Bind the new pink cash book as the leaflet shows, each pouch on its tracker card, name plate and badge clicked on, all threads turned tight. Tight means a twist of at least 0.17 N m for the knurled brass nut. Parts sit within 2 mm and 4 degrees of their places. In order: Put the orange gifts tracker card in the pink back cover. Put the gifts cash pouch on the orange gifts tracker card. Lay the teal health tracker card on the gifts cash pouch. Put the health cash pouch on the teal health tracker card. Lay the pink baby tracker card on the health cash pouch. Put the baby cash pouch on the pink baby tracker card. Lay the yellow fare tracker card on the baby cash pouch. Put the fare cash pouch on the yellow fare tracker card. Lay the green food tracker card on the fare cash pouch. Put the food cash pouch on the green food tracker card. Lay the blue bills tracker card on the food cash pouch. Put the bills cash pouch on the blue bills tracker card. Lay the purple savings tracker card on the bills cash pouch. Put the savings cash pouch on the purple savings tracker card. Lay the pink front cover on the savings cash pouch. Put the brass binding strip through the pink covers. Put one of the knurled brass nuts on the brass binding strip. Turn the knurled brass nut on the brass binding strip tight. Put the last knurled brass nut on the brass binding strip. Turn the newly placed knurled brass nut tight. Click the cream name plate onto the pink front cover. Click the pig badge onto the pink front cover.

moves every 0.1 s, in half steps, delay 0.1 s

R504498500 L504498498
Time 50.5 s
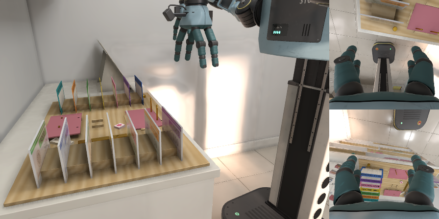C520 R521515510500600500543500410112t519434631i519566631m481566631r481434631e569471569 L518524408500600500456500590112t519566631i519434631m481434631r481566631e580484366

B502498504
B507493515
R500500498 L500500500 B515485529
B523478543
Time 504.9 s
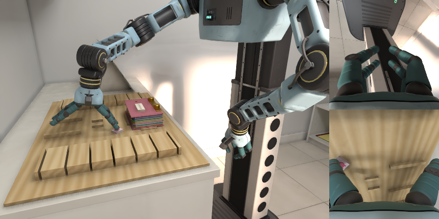C520 R434577419480598499403480486112t519407614i519595613m481594613r481408615e475507487 L565618445512588545439471573019t519518631i519482631m481482631r481518631e579525362

R522474500499620494500
R521474503499614494500
R519478503499600494500
R515482504499578496500
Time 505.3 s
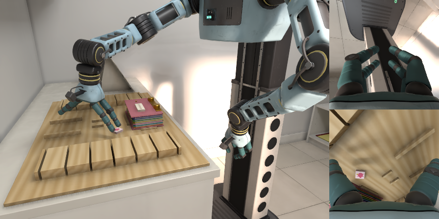C520 R437573419487599510414484549112t519406613i519595613m481594613r481408615e478505481 L565618445512588545439471573019t519518631i519482631m481482631r481518631e579525362

R511488504500554498500
R509492503500532500500
R505496503500516500500
hold
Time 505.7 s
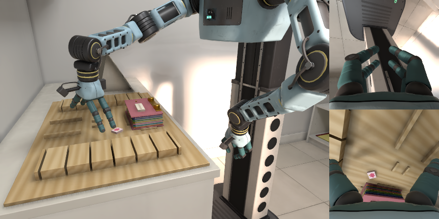C520 R439571419492599513433485572112t519406613i519595613m481594613r481408615e479504479 L565618445512588545439471573019t519518631i519482631m481482631r481518631e579525362

hold
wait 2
Rt500504504i500497503m500496504r500502502
Rt500512510i500489509m500487510r500510508
Rt500518513i500479515m500479515r500520514
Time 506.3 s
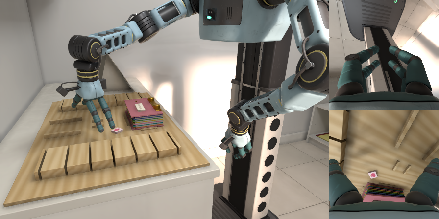C520 R439571419492599513435485574112t519407615i519594614m481593614r481408615e479504479 L565618445512588545439471573019t519518631i519482631m481482631r481518631e579525362

R501498504t500522513i500475515m500480513r500522514
Rt500517509i500480511m500482510r500519510
Rt500511505
Rm500493503
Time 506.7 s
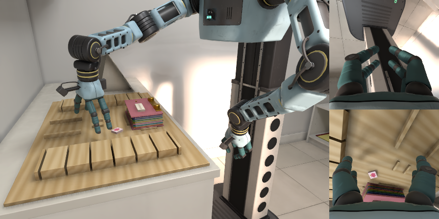C520 R439571419492599513434485574112t519430630i519570630m481571629r481430629e479504479 L565618445512588545439471573019t519518631i519482631m481482631r481518631e579525362

hold
R503498504498502500500t500507501i500493501m500492501r500508501
R505500503498508500500t500513500i500487500m500487500r500513500
R505502503498520500500t500512500m500488500r500513500
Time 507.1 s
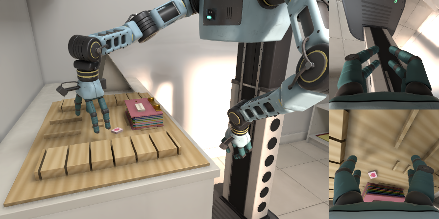C520 R439571419492599513435485575105t519440631i519561632m481561632r481439631e479504479 L565618445512588545439471573019t519518631i519482631m481482631r481518631e579525362

R509504503498540498500t500511500i500490500m500489500r500511500
R511506502496562499500t500512500i500490500m500489500r500512500
R517510503496588499500t500512495i500489499m500489498r500512495
R519514505494610499500t500511489i500490495m500489493r500512490
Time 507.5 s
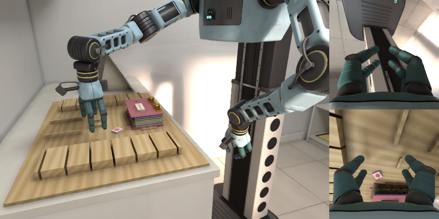C520 R440572419497599512462487591077t519455631i519549632m481548631r481454631e480504478 L565618445512588545439471573019t519518631i519482631m481482631r481518631e579525362

R523516504494624499500t500516482i500489488m500488486r500516483e509520505
R521516507494632499500t500514485i500484482m500484483r500515484e507528515
R523516506494634499500t500511488i500486484m500486485r500512487
R523516506494636501500t500504496i500489488m500490490r500505495
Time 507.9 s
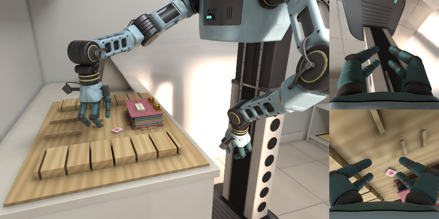C520 R444574419504600509524491597047t519471614i519534619m481533618r481470615e481507479 L565618445512588545439471573019t519518631i519482631m481482631r481518631e579525362

R523516506494636503500t500502498i500496495m500496496r500503497
R523518506494636503500i500497497m500498497r500501498
R525518506497636505500t500501499i500499500m500499500r500502499
R525516506497636505500t500503498i500495498m500496498r500504498
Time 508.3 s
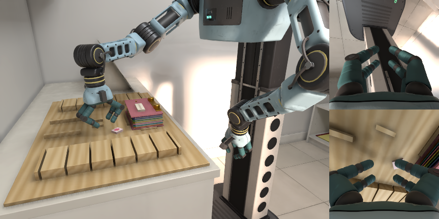C520 R447577420506600501585494552037t519474610i519527611m481526611r481474611e481514486 L565618445512588545439471573019t519518631i519482631m481482631r481518631e579525362

R525516506497634507500t500501499i500498499m500498499r500502499
R523516504497628507500i500500499m500500499r500500499e511532527
R521514505499614504500t500499501e508520521
R519512503498596502500e506514513
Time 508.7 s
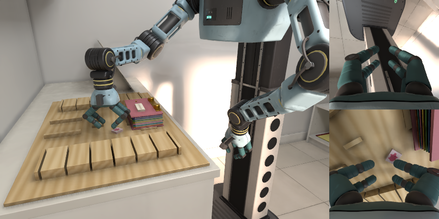C520 R451580420501600496598499479033t519475609i519525610m481525610r481476610e483521491 L565618445512588545439471573019t519518631i519482631m481482631r481518631e579525362

R515508504498570502500r500499500e502506510
R511506502498548502500e497500507
Re494496503
R502500502500512500500
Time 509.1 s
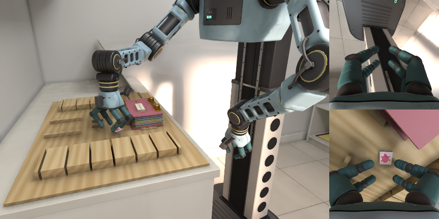C520 R453582420497600496582500443035t519475610i519526610m481526610r481475610e484523494 L565618445512588545439471573019t519518631i519482631m481482631r481518631e578524362

hold
hold
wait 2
R502502502
R502506500
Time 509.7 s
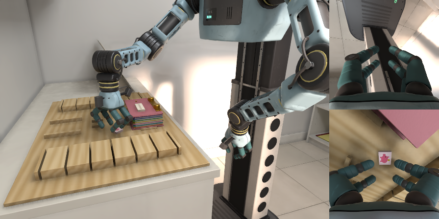C520 R453582420497600496580500440035t519475610i519526610m481526610r481475610e483522494 L565618445512588545439471573019t519518631i519482631m481482631r481518631e578524362

R502510500
R502510500500502500500
R502510500
R502510500
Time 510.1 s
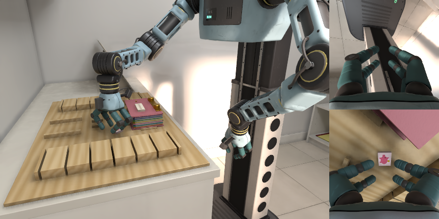C520 R453583420497600496580500440035t519475610i519526610m481526610r481475610e484522493 L565618445512588545439471573019t519518631i519482631m481482631r481518631e578524362

R502512502
R502512502
R502512502
R500510502
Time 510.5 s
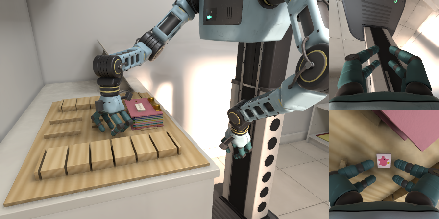C520 R454586420497600496580500439035t519475610i519526610m481526610r481475610e484523492 L565618445512588545439471573019t519518631i519482631m481482631r481518631e578524362

R500510502
R500498502
Rt500499500
hold
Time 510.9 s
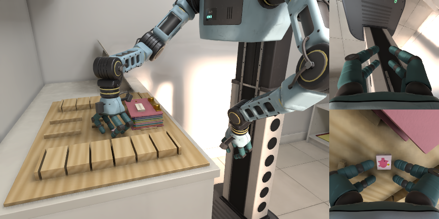C520 R454587420497600496580500439034t519475610i519526610m481526610r481475610e484522492 L565618445512588545439471573019t519518631i519482631m481482631r481518631e578524362

hold
hold
hold
Rt500503499i500497499m500497499r500503499
Rt500504499i500496499m500496499r500504499
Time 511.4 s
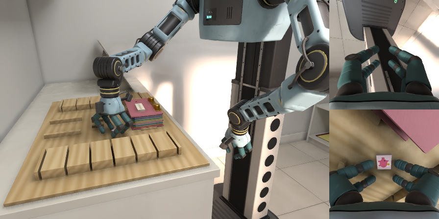C520 R454586420497600496580500439035t519475610i519526610m481526610r481475610e484523492 L565618445512588545439471573019t519518631i519482631m481482631r481518631e578524362

Rt500505499r500504499
Rt500505500i500495500m500495500r500505500
Rt500505500i500495500m500495500r500505500
Rt500505500i500495500m500495500r500505500
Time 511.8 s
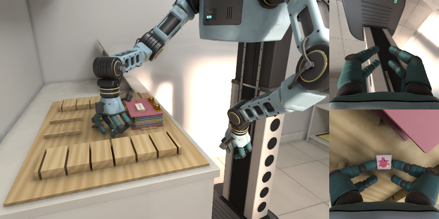C520 R454586420497600496580500439025t519480609i519521609m481521609r481479609e484523492 L565618445512588545439471573019t519518631i519482631m481482631r481518631e578524362

Rt500500501i500499500m500495500r500505500
R502500502t500499500i500500499m500495500r500505500
R502502502m500495500r500505500
Rm500495500r500505500
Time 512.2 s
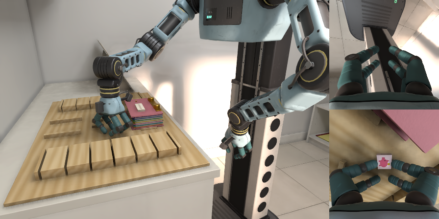C520 R454586420497600496580500439023t519481609i519520609m481514609r481486609e484523492 L565618445512588545439471573019t519518631i519482631m481482631r481518631e578524362

Rm500495500r500505500
Rm500495500r500505500
R500500502m500495500r500505500
Rm500495500r500505500
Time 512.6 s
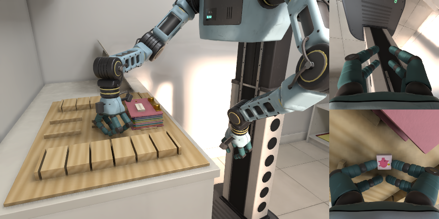C520 R454587420497600496580500439023t519481609i519520609m481510609r481491609e484523492 L565618445512588545439471573019t519518631i519482631m481482631r481518631e578524362

Rm500497500r500503500
R500500502t500502499i500497499m500499498r500501499
Rt500503498i500495498m500498497r500502497
R500502502
Rt500503499m500497498r500503498
hold
Rr500502499
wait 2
R500488502
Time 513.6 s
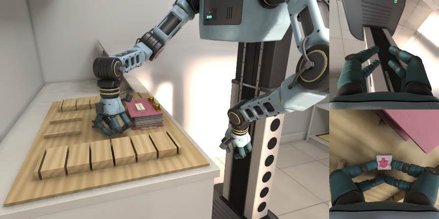C520 R454587420498600496580500439021t519482608i519519608m481507608r481494608e484522492 L565618445512588545439471573019t519518631i519482631m481482631r481518631e578524362

R501472504500498500500
R501444506500492500500
R504424512500480500500
R506432525500448500500
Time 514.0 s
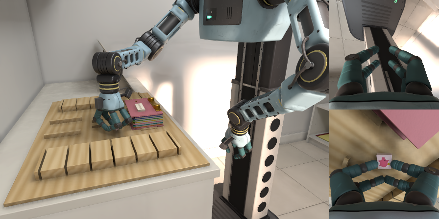C520 R454580420498600496582500443017t519484608i519517608m481507608r481494608e482522494 L565618445512588545439471573019t519518631i519482631m481482631r481518631e578524362

R511454541500416500500t500502499i500497499m500497498r500503498
R511476553500394500500t500503501i500497502m500498501r500502501
R509488543500416500500t500503501i500497502
R506496525t500503502i500497502
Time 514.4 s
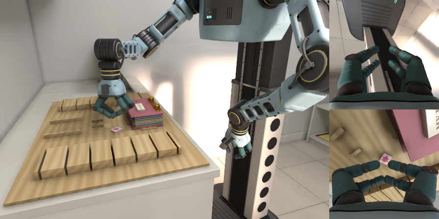C520 R455574427499600495599500489011t519487608i519514608m481507609r481494609e478520503 L565618445512588545439471573019t519518631i519482631m481482631r481518631e578524362

Rt500504501i500496501
Rt500505500i500495500
R502498502502498500500t500505500i500495500
R500498502t500505500i500495500
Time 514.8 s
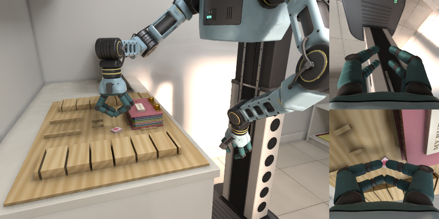C520 R455574428500600495600500496001t519492609i519509609m481507610r481494610e477520504 L565618445512588545439471573019t519518631i519482631m481482631r481518631e578524362

Rt500504500i500495500
Rt500501499i500498498m500495497r500504497
Rt500501498i500498498r500505497
R500500500500504500500t500498499i500501498m500498498r500501498
R500504498500512500500t500491500i500508500m500508499r500492499
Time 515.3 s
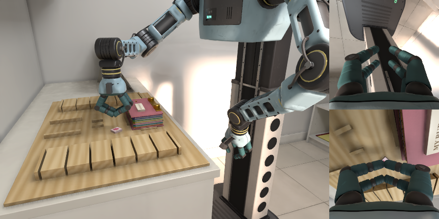C520 R455573428500600496600500497000t519494609i519507609m481506610r481494610e477520504 L565618445512588545439471573019t519518631i519482631m481482631r481518631e578524362

R499510492500526500500t500485501i500515501m500516500r500484500
R496516488500542500500t500485501i500515501m500517500r500483500
R493524481500560500500m500512500r500488500
R490530477500574500500
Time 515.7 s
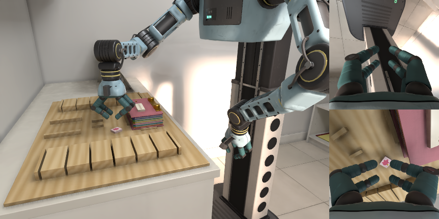C520 R455575427500600496598500480025t519479610i519520609m481520610r481480610e478520502 L565618445512588545439471573019t519518631i519482631m481482631r481518631e578524362

R490532475500578500500t500499499
R492528477500572500500
R495522483500556502500
R498514488500540502500
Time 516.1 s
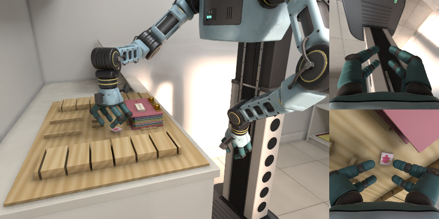C520 R453581422498600497579500439030t519477609i519523609m481524610r481476609e482521495 L565618445512588545439471573019t519518631i519482631m481482631r481518631e578524362

R499508494500524502500
hold
hold
hold
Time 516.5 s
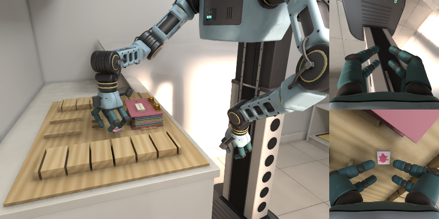C520 R452582421497600498572500431030t519477609i519523609m481524610r481476609e483521493 L565618445512588545439471573019t519518631i519482631m481482631r481518631e579524362

hold
R501502504
R499506504500502500500
R499510504
R500512502
R502512502
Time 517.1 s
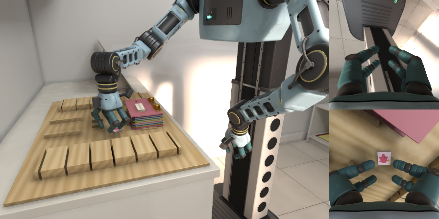C520 R452583421497600498571500430030t519477609i519523609m481524610r481476609e483522493 L565618445512588545439471573019t519518631i519482631m481482631r481518631e578524362

R502514502
R500514502
R500514502
R500512502
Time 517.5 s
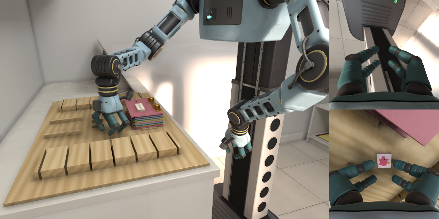C520 R452586421497600498571500430030t519477609i519523609m481524610r481476609e483522493 L565618445512588545439471573019t519518631i519482631m481482631r481518631e578524362

R502512502
R502510502
R500498502
Rt500500501i500501501
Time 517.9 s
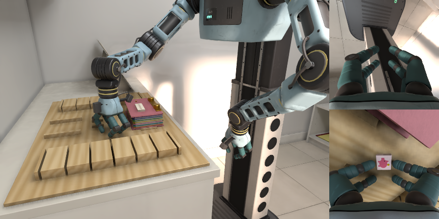C520 R452587421498600498571500430030t519477608i519523608m481523609r481476609e484522492 L565618445512588545439471573019t519518631i519482631m481482631r481518631e578524362

hold
Ri500501501
Ri500501501
Rt500499501
